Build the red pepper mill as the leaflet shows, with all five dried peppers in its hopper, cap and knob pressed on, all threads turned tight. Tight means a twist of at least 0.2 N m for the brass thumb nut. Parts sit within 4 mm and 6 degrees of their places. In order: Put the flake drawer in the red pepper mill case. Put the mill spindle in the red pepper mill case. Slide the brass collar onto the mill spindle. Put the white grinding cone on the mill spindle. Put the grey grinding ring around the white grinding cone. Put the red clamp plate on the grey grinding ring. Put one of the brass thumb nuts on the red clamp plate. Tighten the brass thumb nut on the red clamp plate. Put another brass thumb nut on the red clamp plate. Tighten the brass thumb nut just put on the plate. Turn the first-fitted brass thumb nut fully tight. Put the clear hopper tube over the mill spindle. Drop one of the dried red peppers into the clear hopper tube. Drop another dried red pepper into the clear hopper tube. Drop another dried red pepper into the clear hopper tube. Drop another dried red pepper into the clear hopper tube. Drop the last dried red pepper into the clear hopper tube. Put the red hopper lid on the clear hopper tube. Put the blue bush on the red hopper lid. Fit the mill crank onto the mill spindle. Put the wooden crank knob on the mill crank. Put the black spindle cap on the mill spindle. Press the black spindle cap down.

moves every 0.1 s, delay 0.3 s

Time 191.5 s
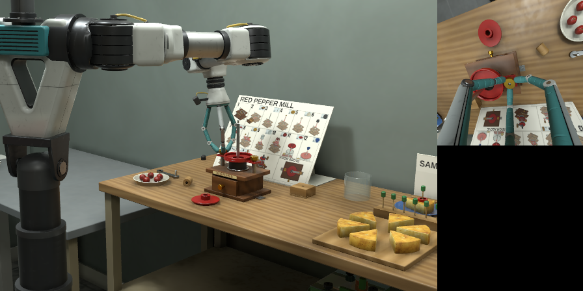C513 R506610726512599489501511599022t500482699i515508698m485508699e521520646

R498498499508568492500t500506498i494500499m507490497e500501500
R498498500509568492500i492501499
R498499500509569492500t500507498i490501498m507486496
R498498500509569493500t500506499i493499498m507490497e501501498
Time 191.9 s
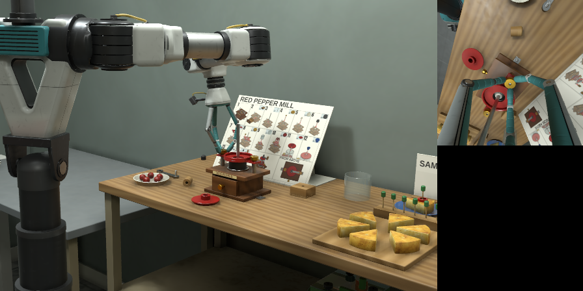C513 R506610726512599489572499570023t500482699i516507699m486510699e521521646

R498499500508569493500t500507498i491499497m507488496
R498499500508569493500t500508498i491496497m510488495
R498499500508565493500m511488495e500502500
R498499499506547495500i489501497m509486495
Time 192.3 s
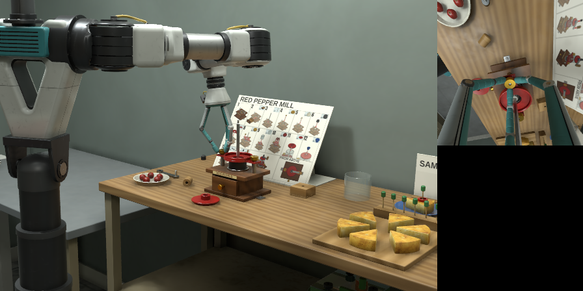C513 R506610726512599490599488499022t500483699i515509699m484508699e521522646

R499498499503526497500t500505499i489504498m509489496
Rt500506498i487504497m509486495
Rm511485494
Ri486501497m514491495
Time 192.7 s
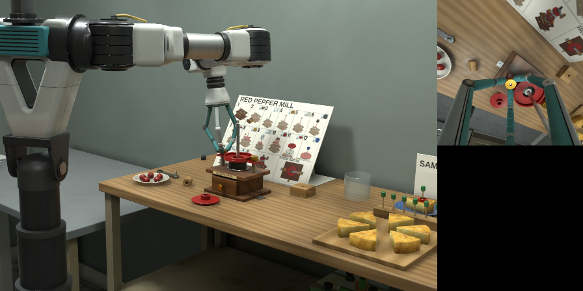C513 R505610726511599490577485438022t500484698i517506699m485510699e521522646

Rt500505499m514493495
Rt500502500i493500499m507496498
R500498499t500501500i499500500m499500500
Rt500499500i501501500
Rt500499500i501501500m498500500
R499499499499489501500t500498500i502502500m498501500
R499499499496468503500t500498500i503502500
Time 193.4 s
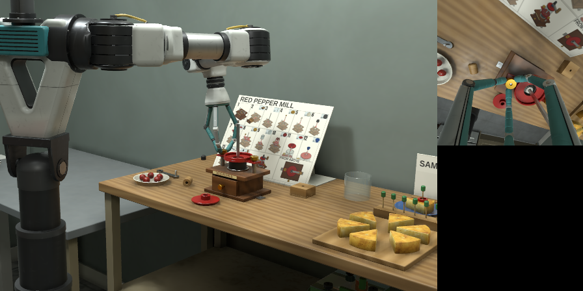C513 R505610726511599489573485434023t500483699i517508700m482506699e521522646

R498499499494449505500t500497499m498502499
R498499499493438506500t500499499e500498500
R498499499492434507500t500498500m499502500
R498498499492432507500t500498501i500501500m500503501
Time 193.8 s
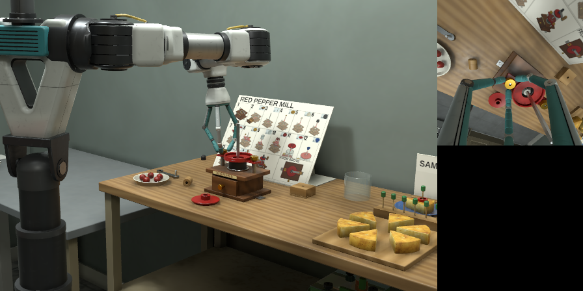C513 R506610726511599489585485450029t500481699i520510700m480507699e521522646

R498498499492432507500t500497501m500503501e500499500
R498498499492432508500t500498501i500501500
R499499499492432508500i500501500m501501500e500498500
R499499499492432507500
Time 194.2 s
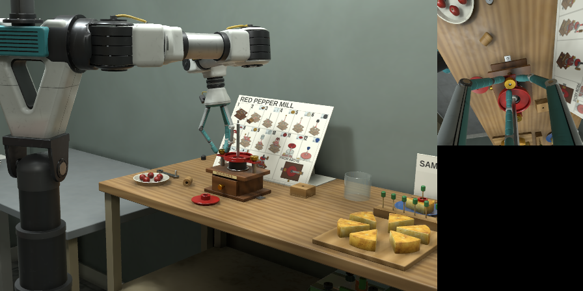C513 R506610726512599489597491523033t500478699i520511700m479510699e521522646

R499499500492432507500m502501500
R498499499492432507500e499497502
R499499498496443508500
R500499497503464509500
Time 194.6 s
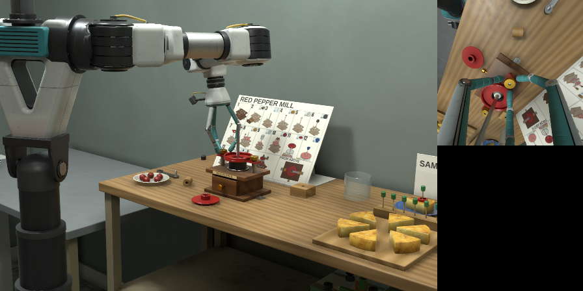C513 R506610726512599490553503585034t500476699i520512700m479511699e521521646

R501500496506483509500
hold
hold
hold
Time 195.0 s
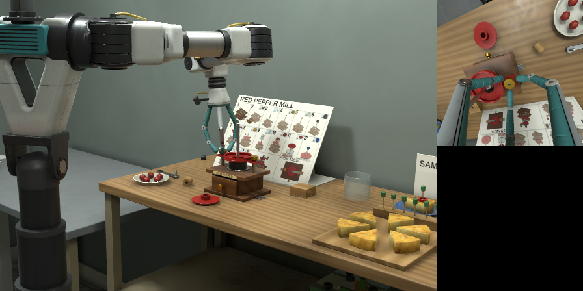C513 R506610726508599493497507600034t500476699i520512700m480512700e522520644

hold
hold
Rt500503500i497499500m503499500
Rt500508500i496498500m504498500
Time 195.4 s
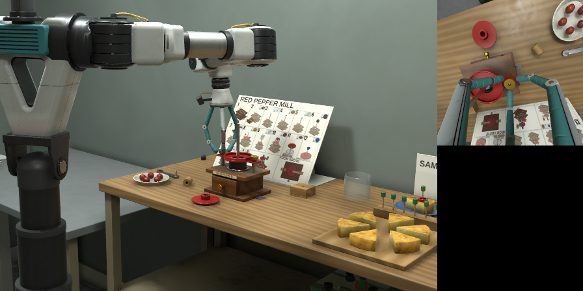C513 R506610726504600496494504600034t500477699i520512700m480512700e524521641

Rt500505500i496497500m504497500
Rt500505500i496497500m504497500
Rt500499500i496497500m504497500
Rt500502499i499499499m501499499
Rt500512496i486492495m514492495
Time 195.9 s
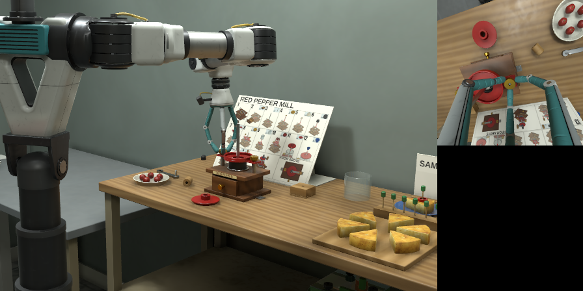C513 R506610726504600496494504600025t500481700i516509700m483510700e524521640

Rt500524491i474486488m527485488
Rt500530488i465480482m536480482
Rm535480482
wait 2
R499498500500503500500
R499498500500506500500
R499498500501508500500
R498498500501508500500
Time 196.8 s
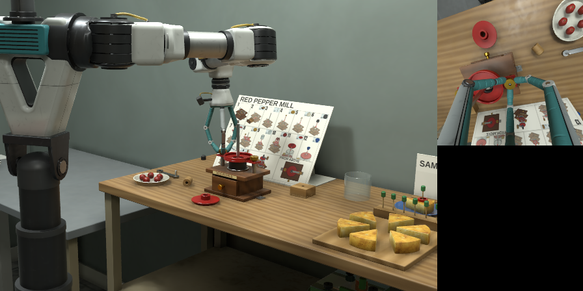C513 R506610726504600496494504600020t500484699i514508699m486508699e524521640

R498498500501509499500
R498498500500509499500t500528489i465482483m532478483
R498498500500509499500
R498498500500509500500
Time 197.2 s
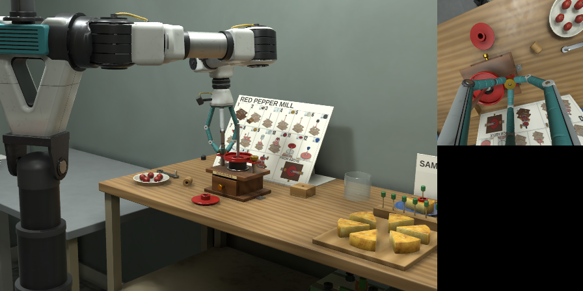C513 R506610726504600496501503600020t500484699i515507699m487509699e524521640

R498498500501509500500i464484483m531477483
R498498500501510500500
R498498500501510499500i463485482m530475483
R497498500500510499500
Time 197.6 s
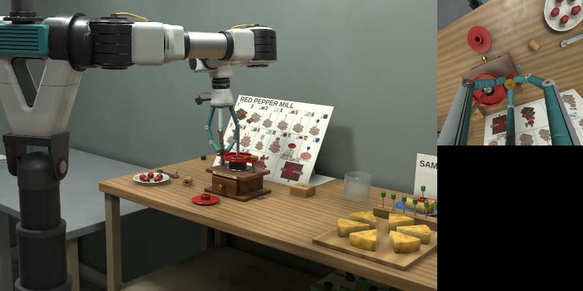C513 R506610726504600496511503599020t500484699i515506699m487510699e524521640

R497498500500509499500i461487482m528474483
R497498500500509500500
R497498500501510500500i460489482m527472483
R497498500501510500500
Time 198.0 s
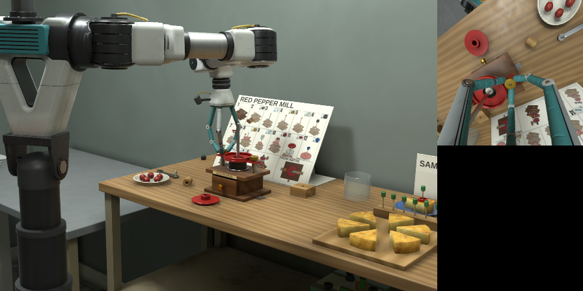C513 R506610726504600496522503598020t500484699i516505699m489510699e524521640

R498498500501510499500i460490482m526470483
R499498500500510499500i462492484m527468482
R499498499500510500500
R499498499501510500500i462494484m527466482
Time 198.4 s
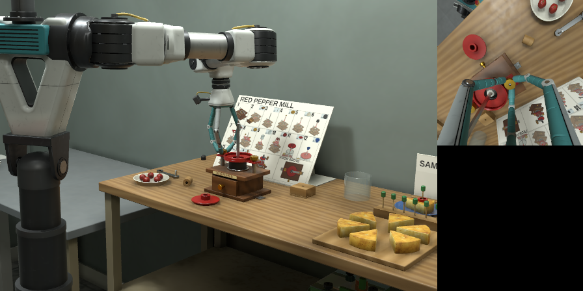C513 R505610726504600496531502595019t500484699i515504698m488512699e524522640

R500498499501510500500
R500498499501509499500i462496484m526464482
R500498499500509499500i461497484m525463481e500497500
R500498499500509499500
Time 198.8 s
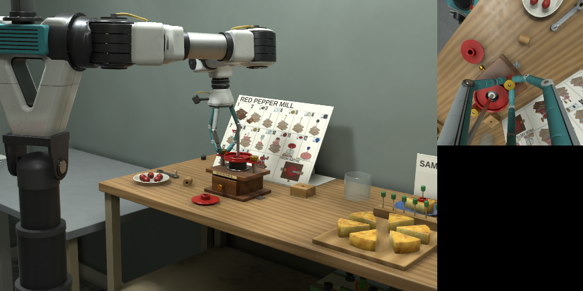C513 R505610726504600496541502591019t500484699i514503698m488512699e524522640

Rt501528489i461500484m524461481
R500498499500505500500
Rt501528489i461502485m523459481
hold
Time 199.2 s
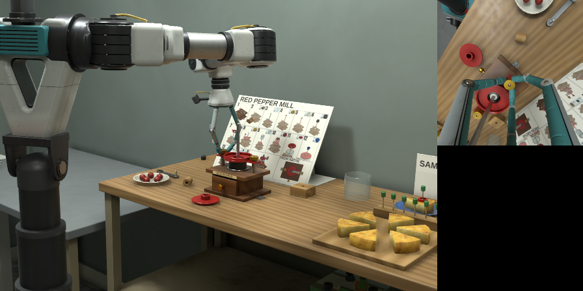C513 R505610726504600496550501587019t500484699i514502698m488513699e524521640

Rt501528489i461504485
hold
R499498499498501497500t501521492i468506489m517466486
R498497500495501493500t501517494i474506492m513472490
R498497501494509491500t501513496i479506495m510476493
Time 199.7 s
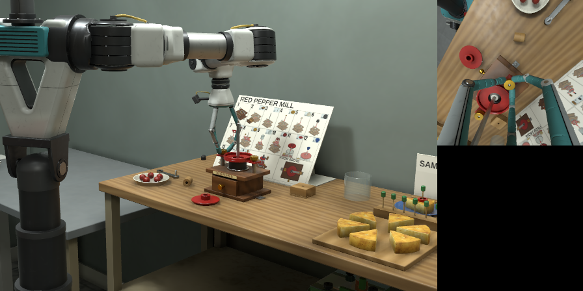C513 R505610726504600496553501585019t500484699i514502698m488513699e524521640

R498497500497524492500t501511497i483506496m508479494
R499497500501537493500t501509498i486507497m506481495
R500498498503545494500t501509498i491504498m505483496e497500505
R500497496504547494500t501508498i495502499m504484496
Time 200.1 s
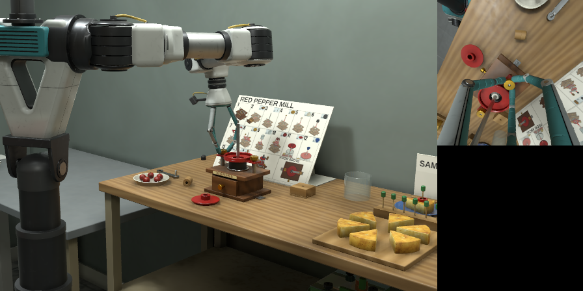C513 R505610726510599491556502583020t500483699i514502698m487514699e522521644

R499497497505548494500t501508498i499497500m503486497
R498499498505540495500i495497498m503487497
R498499499503525497500t501507498i491498497m504491497
R498499500i490499497m503491498
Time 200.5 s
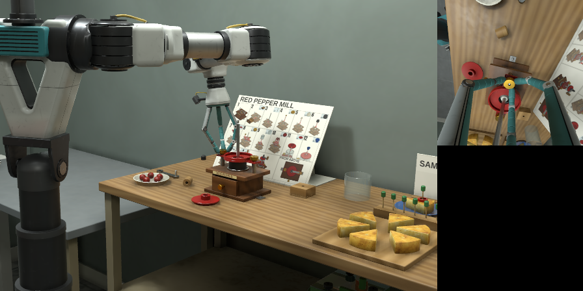C513 R506610726511599489588495546022t500482699i513510699m488512699e521521646

Ri492498498m503491498
Ri493498498
Ri495497499
Rt500505499i496498499m503493499
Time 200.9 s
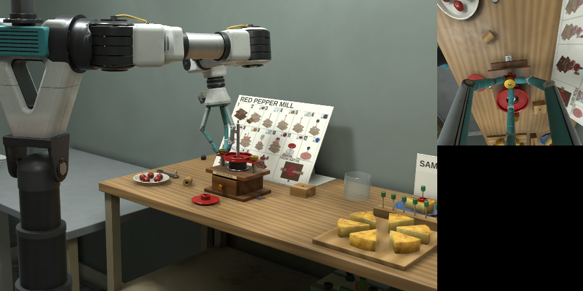C513 R506610726512599489598491520022t500482699i514510699m486511699e521522646

R498498499t500502500i498499500m501498500
Rt500499500i500501500m499500500
R498497499t500499500i501501500m498500500
R498495499t500498500i502501500m498500500
R498485499t500497500m497500500
R499473499t500495500i504502500m496501500
R499456499i504501500m496501500
R499444498i504501500m497500500e502475495
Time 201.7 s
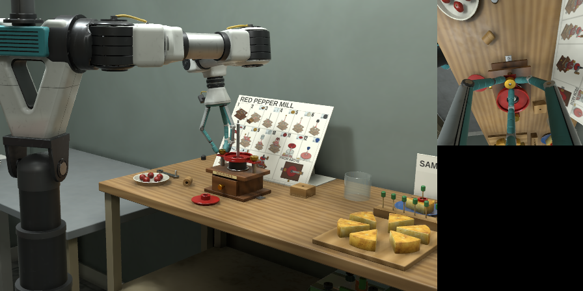C513 R506609726512599489598491520026t500480700i515511700m484512700e521521646

R500437498500496501500
R501439496499492501500
R503451494499486502500
R506464493499481503500
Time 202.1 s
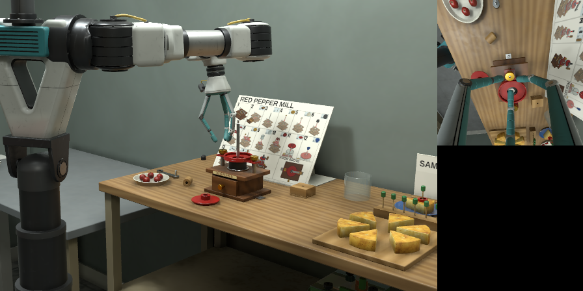C513 R506598726512599489598491519035t500476700i520512700m480513700e522517645

R507475492499478504500
R508482492499477504500
R507487491499476503500
R507490491499476503500
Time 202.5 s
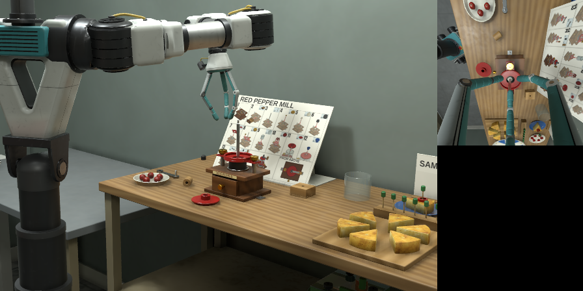C513 R507581725511599490594493533036t500476700i521513700m479512700e523510643

R507492491499476503500
R507494491499477503500e505498490
R507495491499477503500
R507496492499477503500
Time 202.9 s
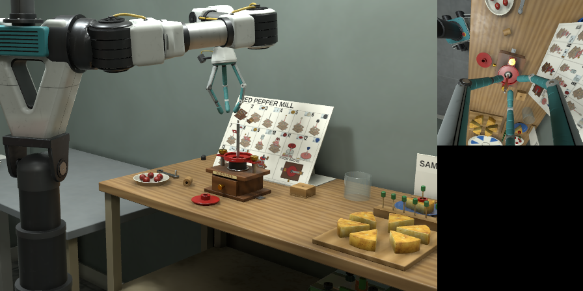C513 R510576722509599492582497557036t500476700i521513700m479512700e525509638

R506497492499476503500
R507498491500476503500
R507498491500476503500
R507498491500476502500
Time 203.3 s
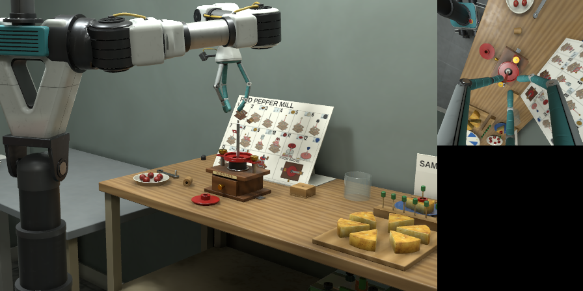C513 R513575720507600493564500577036t500476700i521513700m479512700e526508635

R507499491500476502500
R507500492500477502500
R507500491500477502500
R507500491500477502500e505502486
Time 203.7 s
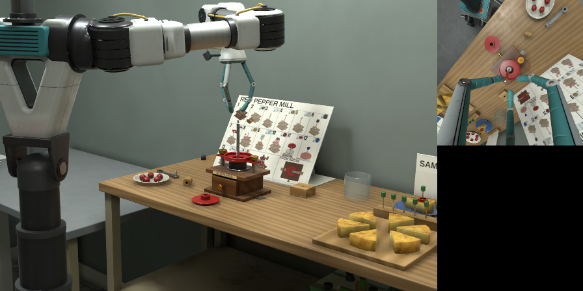C513 R515574717505600495540502591036t500476700i521513700m479512700e528509631

R507501491500476502500e504500488
R507501492501476502500
R507502492501476502500
R507502491501476502500
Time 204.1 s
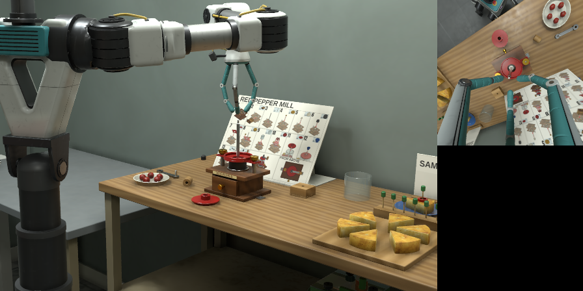C513 R518575715504600496514503599036t500476700i521513700m479512700e530511627

R507502491501476502500
R507503491501476502500
R507503491501476502500
R507504491501477501500
